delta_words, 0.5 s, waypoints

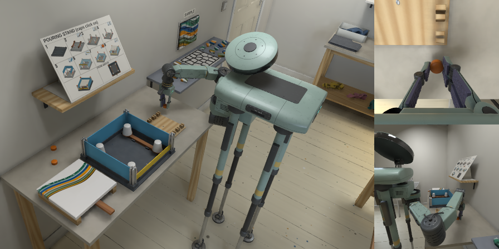R -2 1202 1700, 0 100 0, -84 0 54, 28. Base. Camera 2085, 7 62 78, 99 -11 0

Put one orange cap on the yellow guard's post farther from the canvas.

R right 27 up 53 near 180 tipnear 1 tipright 1 close 10 B500500500
